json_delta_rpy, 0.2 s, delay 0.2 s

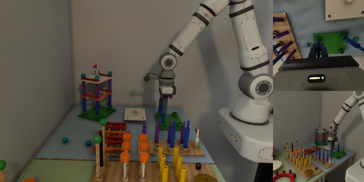R 455 -5 86, 0 0 -100, 2 -100 0, 15. Camera 585 856 433, 0 -96 -29, -100 -1 4

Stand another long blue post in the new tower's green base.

{"arm": {"position": {"x": 0.4, "y": -0.3, "z": -1.8}, "grip": 0.00}}
